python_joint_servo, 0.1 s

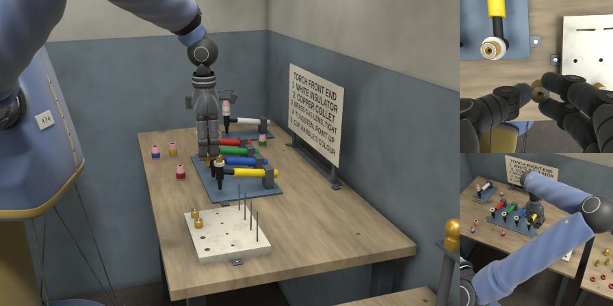R joints 134 30 -120 124 -65 28 -102, 611 -109 169, 0 -1 -100, 20 -98 1, 7, tips 0 -15 176, 15 14 178, -15 14 178. Torso joints 538. Base. Camera 731 -1221 611, -5 93 -37, 100 4 -2
arm.servo_j([2.345, 0.525, -2.087, 2.161, -1.138, 0.493, -1.778])
arm.gripper.move(0.007)
arm.move_thumb(0.000, -0.015, 0.176)
arm.move_index(0.015, 0.014, 0.178)
arm.move_middle(-0.015, 0.014, 0.178)
torso.move(0.538)
base.move(0.000, 0.000, 0.000)

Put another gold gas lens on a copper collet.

arm.servo_j([2.362, 0.466, -2.081, 2.138, -1.096, 0.525, -2.043])
arm.gripper.move(0.000)
arm.move_thumb(0.000, -0.003, 0.171)
arm.move_index(0.015, 0.004, 0.174)
arm.move_middle(-0.015, 0.004, 0.174)
